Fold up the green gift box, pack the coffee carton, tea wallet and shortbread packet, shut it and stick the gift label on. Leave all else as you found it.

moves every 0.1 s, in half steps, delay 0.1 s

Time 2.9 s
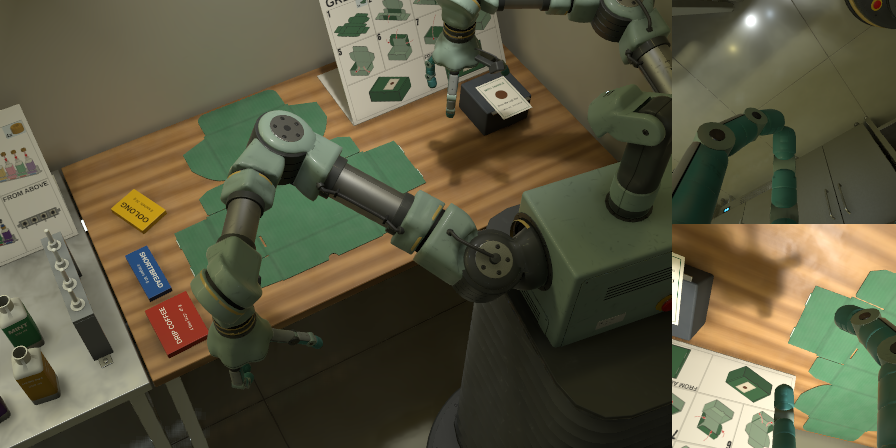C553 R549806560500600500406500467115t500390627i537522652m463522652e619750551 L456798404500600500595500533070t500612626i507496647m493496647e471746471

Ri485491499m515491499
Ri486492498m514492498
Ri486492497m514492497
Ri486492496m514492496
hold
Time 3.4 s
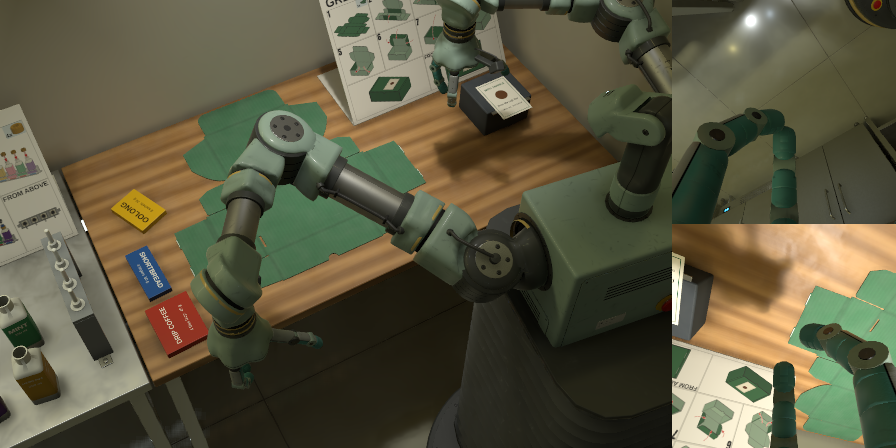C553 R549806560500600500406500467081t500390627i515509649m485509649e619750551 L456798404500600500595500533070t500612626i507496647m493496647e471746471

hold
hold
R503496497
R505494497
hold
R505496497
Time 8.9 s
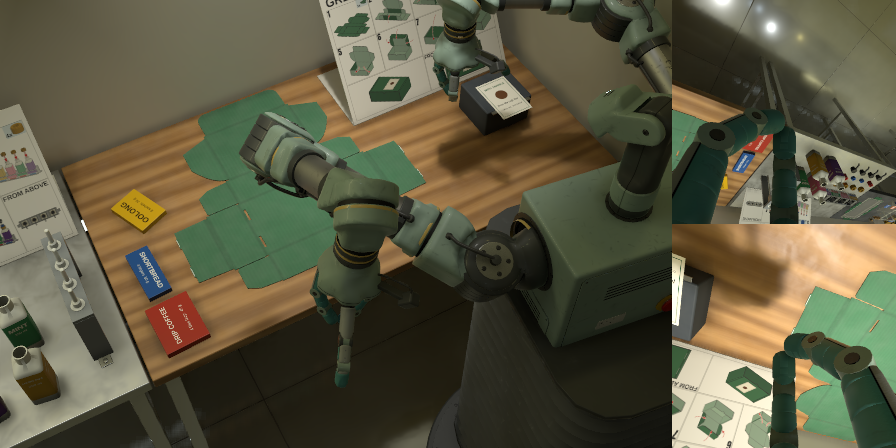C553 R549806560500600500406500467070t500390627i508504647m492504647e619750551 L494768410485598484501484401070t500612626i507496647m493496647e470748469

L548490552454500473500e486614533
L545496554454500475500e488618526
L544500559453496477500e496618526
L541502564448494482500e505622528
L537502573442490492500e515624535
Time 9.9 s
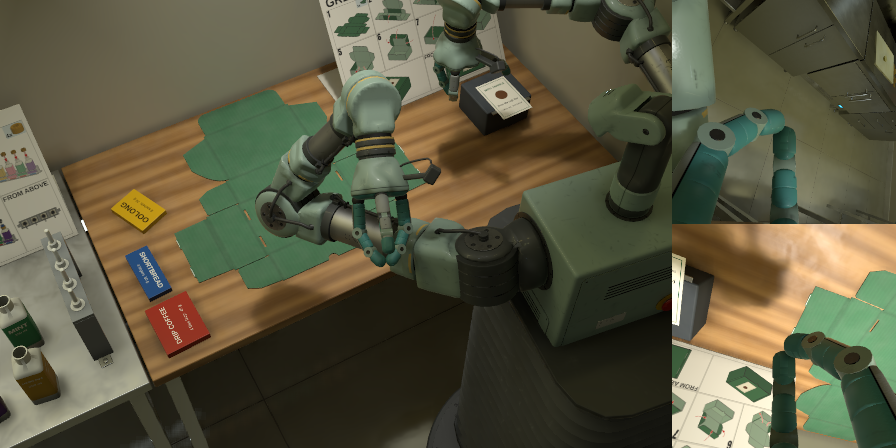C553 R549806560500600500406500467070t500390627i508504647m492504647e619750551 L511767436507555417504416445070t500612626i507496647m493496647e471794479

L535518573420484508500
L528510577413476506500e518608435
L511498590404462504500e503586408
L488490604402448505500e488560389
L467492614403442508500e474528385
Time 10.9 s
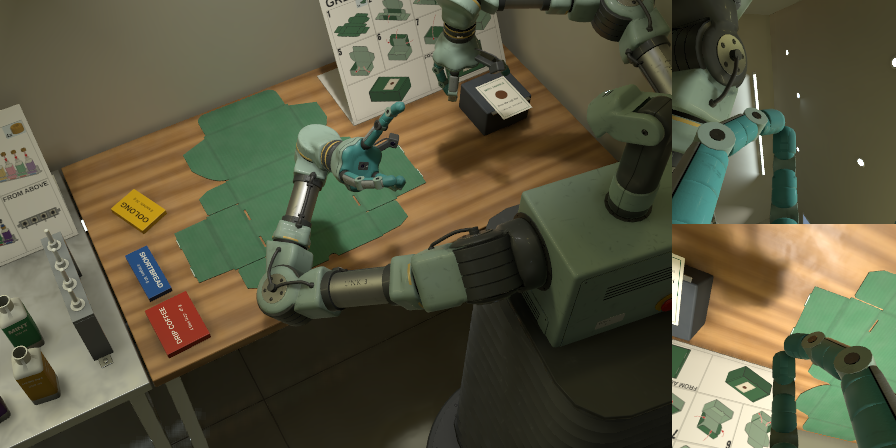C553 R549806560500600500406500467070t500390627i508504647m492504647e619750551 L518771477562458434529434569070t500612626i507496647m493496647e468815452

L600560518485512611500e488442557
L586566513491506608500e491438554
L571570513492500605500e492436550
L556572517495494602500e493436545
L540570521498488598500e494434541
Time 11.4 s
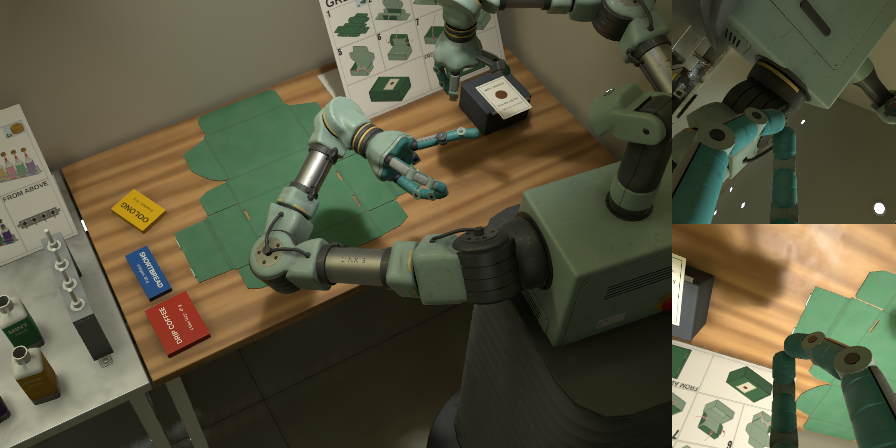C553 R549806560500600500406500467070t500390627i508504647m492504647e619750551 L538787482573507432569484571070t500612626i507496647m493496647e466803462

L529568524501482593500e494434534
L517564527504478588500e495432530
L506562530507474583500e496436524
L496556534508472579500e498436523
L489548536511470574500e499442519
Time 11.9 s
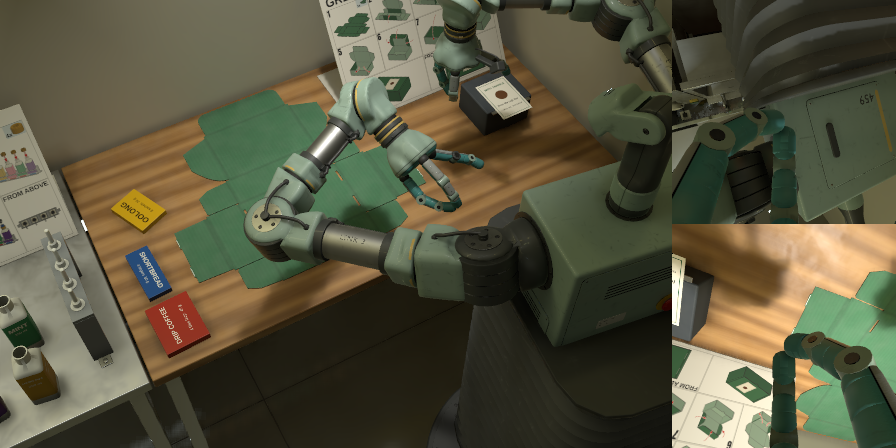C553 R549806560500600500406500467070t500390627i508504647m492504647e619750551 L542803488561554442554525580070t500612626i507496647m493496647e465789468

L483542537513468567500e500442515
L479534538516468562500e502446514
L475530539516468556500e501442510
L473524538519468551500e502450508
L471518539520470546500e501452504
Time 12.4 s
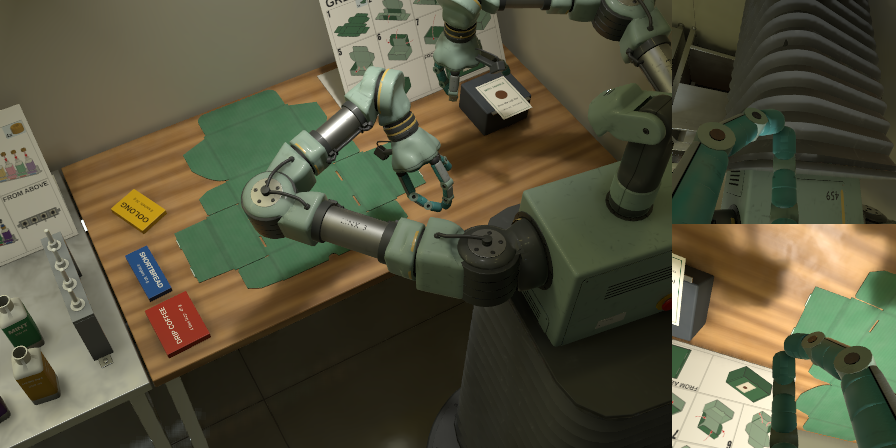C553 R549806560500600500406500467070t500390627i508504647m492504647e619750551 L536813497540583460519535592070t500612626i507496647m493496647e465777471

L470512537521470542500e503456503
L470508535520472538500e505456505
L471504532519474534500e502456500
L471500532518476530500e505464503
L475496529517478527500e502468500
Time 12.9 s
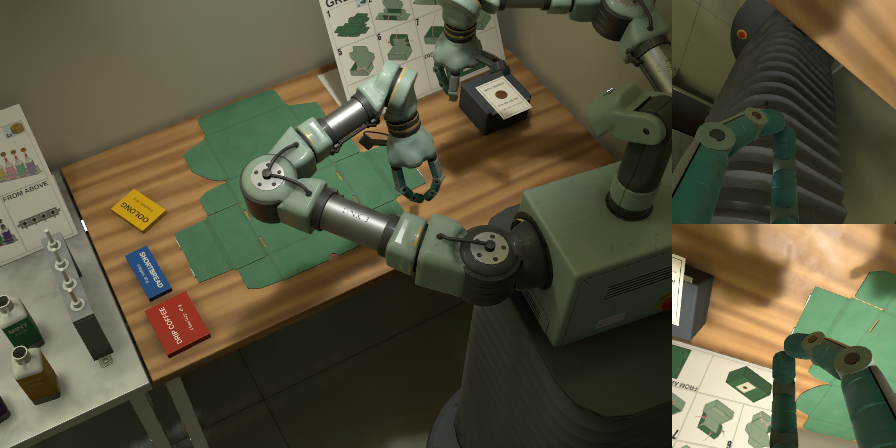C553 R549806560500600500406500467070t500390627i508504647m492504647e619750551 L529816505522595478492524597070t500612626i507496647m493496647e466770471

L476494527519480524500e504472501
L479494522518482520500e503470497
L480494520515484517500
L484492517512486515500
L487492514511488512500
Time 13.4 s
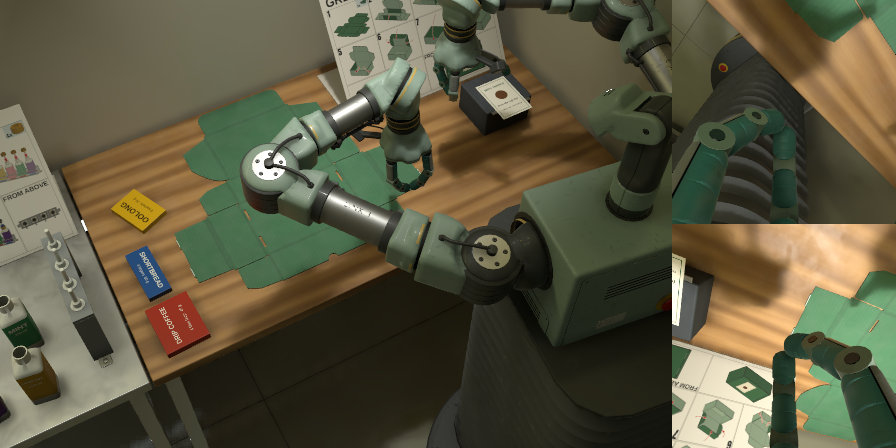C553 R549806560500600500406500467070t500390627i508504647m492504647e619750551 L523816511506600494474508596070t500612626i507496647m493496647e466762470

L491492513509490510500
L494494508508492506500e501488498
L495496505505496505500
L499496502503498503500
hold
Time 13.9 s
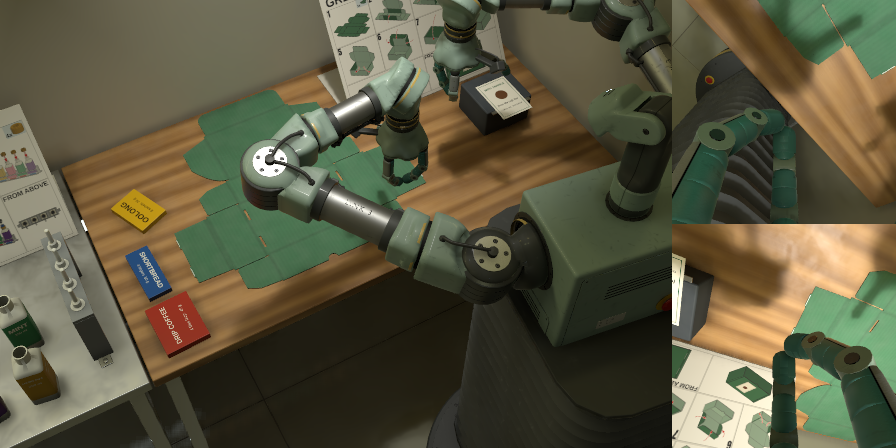C553 R549806560500600500406500467070t500390627i508504647m492504647e619750551 L520815514501600499467501595070t500612626i507496647m493496647e466760470

hold
hold
B500502501
B499509503
B498520506
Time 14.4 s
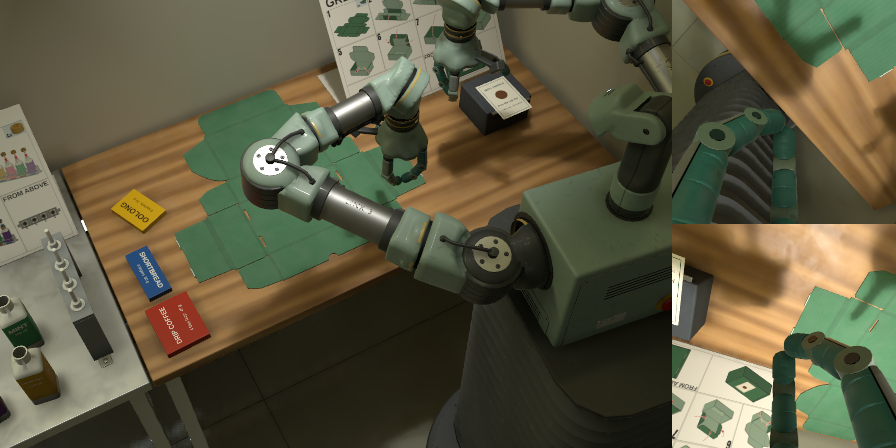C553 R548806560500600500406500467070t500390627i508504647m492504647e617750550 L519815514500600500467500594070t500612626i507496647m493496647e465760469

B498531510
B497541514
B496548516
B495554517
B495557519
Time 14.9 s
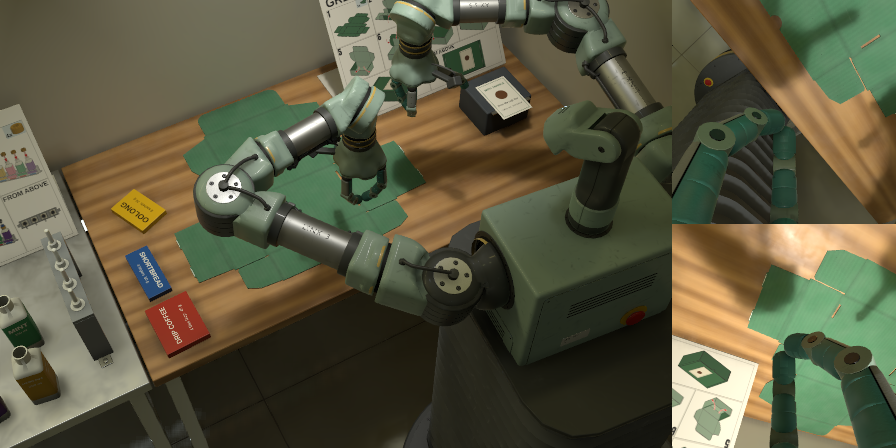C553 R520806547500600500407500462070t500390627i508504647m492504647e591750541 L494815500500600500462500593070t500612626i507496647m493496647e443760452

B494558519
B494557519
B495554518
B496548516
B497541513
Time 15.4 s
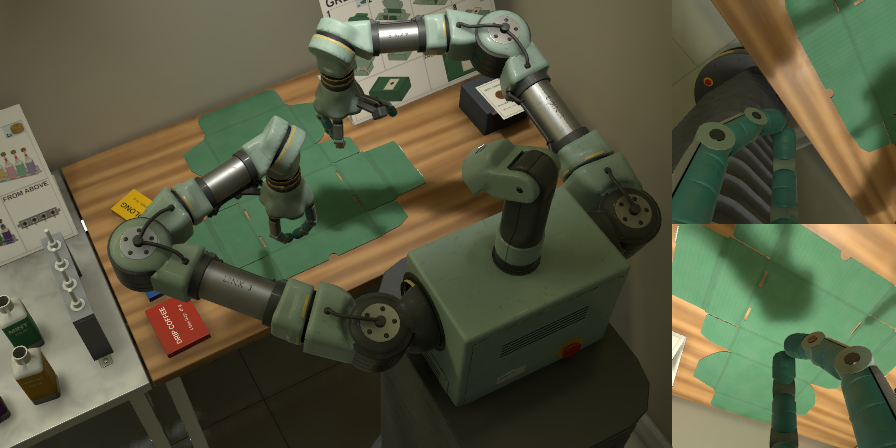C553 R486806528501600500410501456070t500390627i508504647m492504647e558750528 L464815479500600500456500590070t500612626i507496647m493496647e416760429

B498532511
L509496502 B498521507
B499509503
hold
hold
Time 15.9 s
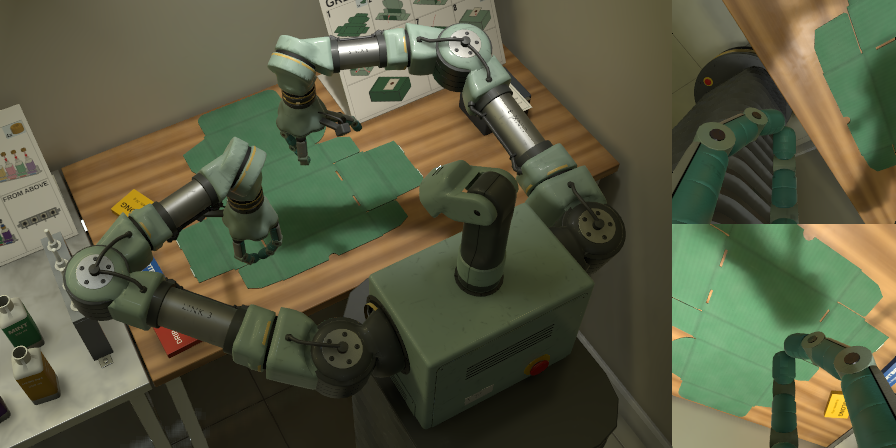C553 R476806522500600500411500454070t500390627i508504647m492504647e548750523 L454815472500600500454500589070t500612626i507496647m493496647e408760421

hold
hold
hold
hold
hold
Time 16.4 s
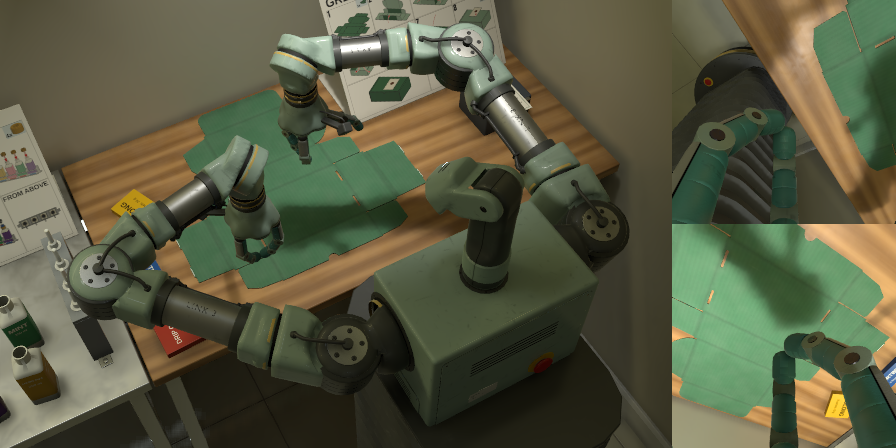C553 R476806522500600500411500454070t500390627i508504647m492504647e547750523 L454815472500600500454500589070t500612626i507496647m493496647e408760420

hold
hold
hold
hold
hold
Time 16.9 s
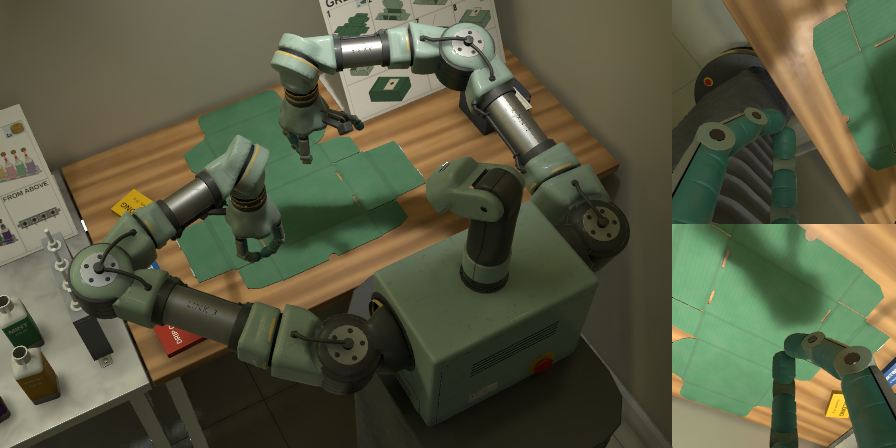C553 R476806522500600500411500454070t500390627i508504647m492504647e547750523 L455815472500600500454500589070t500612626i507496647m493496647e408760421

R504506499e496510499 L504506499e500510502
R504520499e496526499 L504520499e501524504
R504538499e496542499 L504538499e501540504
R504546499e496550499 L502544500e500548502
R504540499e495548497 L502540500e500546502
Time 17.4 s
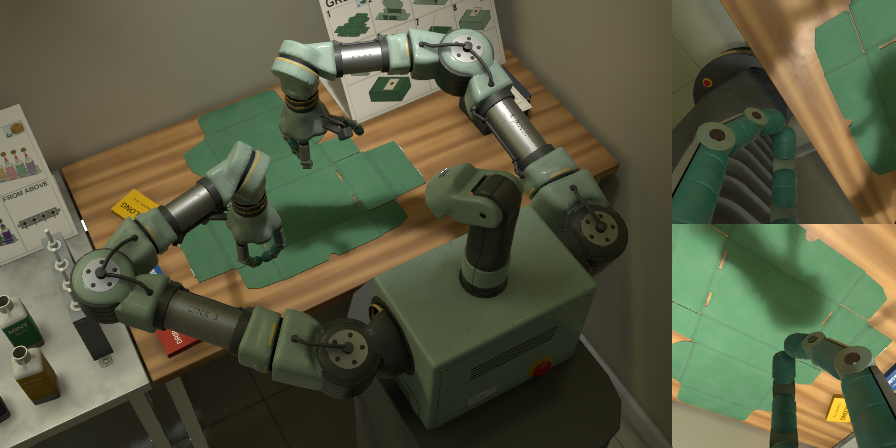C553 R476812522500600500411500454070t500390627i508504647m492504647e547755523 L455821472500600500454500589070t500612626i507496647m493496647e408765421

R504524499 L502524500
hold
hold
hold
hold
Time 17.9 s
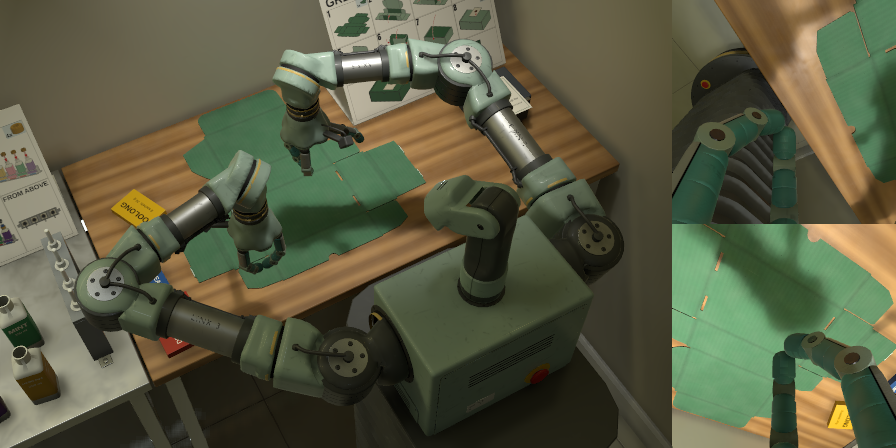C553 R476815522500600500411500454070t500390627i508504647m492504647e547759523 L455824472500600500454500589070t500612626i507496647m493496647e408769421

hold
R523536527493476506500 L489526546495480495500
R547572556488452509500 L474552593489462488500
R566602580483434513500 L463576629485448483500
R570608587481428515500 L460582640485442483500
R569610585479428516500 L458582641486440485500
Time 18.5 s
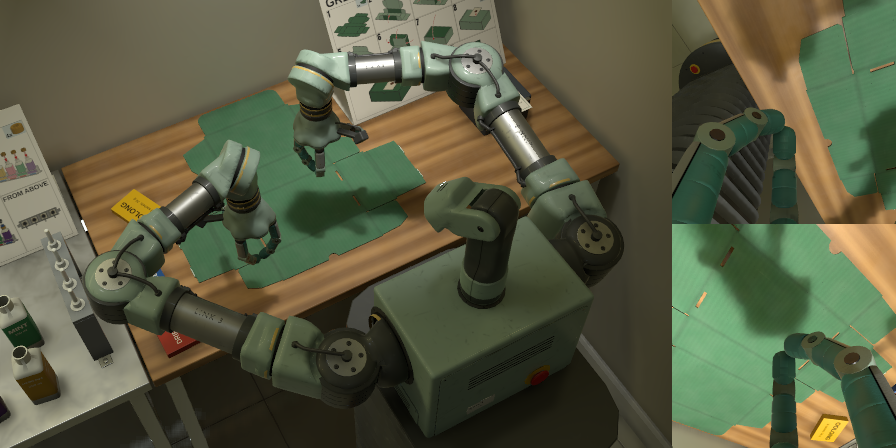C553 R482824529497600494423494436070t500390627i508504647m492504647e555766529 L451831484506600495440508579070t500612626i507496647m493496647e410774429

R569606581481428515500 L458580635486442485500
R563598575483432515500 L462574625488446485500
R559590569485438514500 L465570614488450487500
R547574556488450511500 L472554592491460490500
R531544533 L483532556495474495500
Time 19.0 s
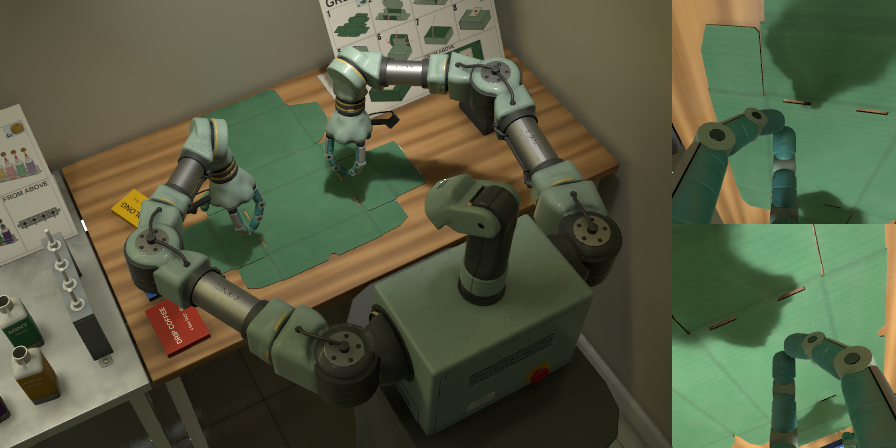C553 R496849548494597476470475408070t500390627i508504647m492504647e566784535 L442850515523597489414526544070t500612626i507496647m493496647e422787453

R514518513497486503500 L494512524500488498500
hold
L501496498
hold
R501500498 L501498498
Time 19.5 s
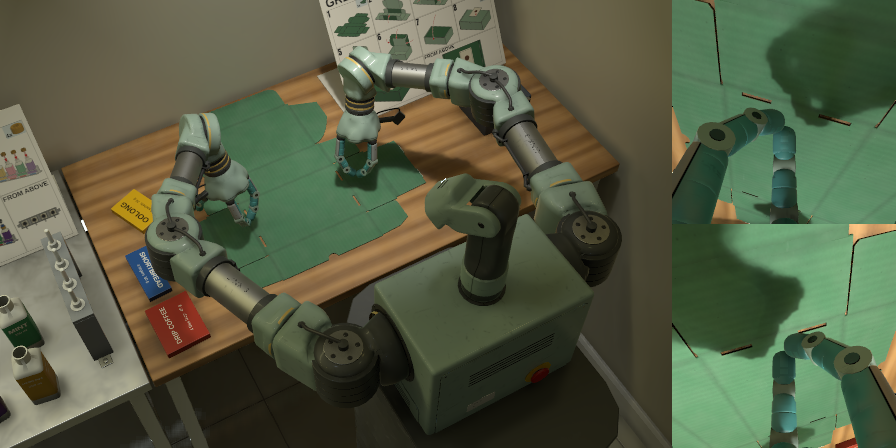C553 R499853551494596473479472406070t500390627i508504647m492504647e565786535 L441853520526596489411528537070t500612626i507496647m493496647e425789456

R500516498 L500514500
R498532499 L496532501
R497540497 L496540499
R499534496 L498536499
R501522498 L500522498
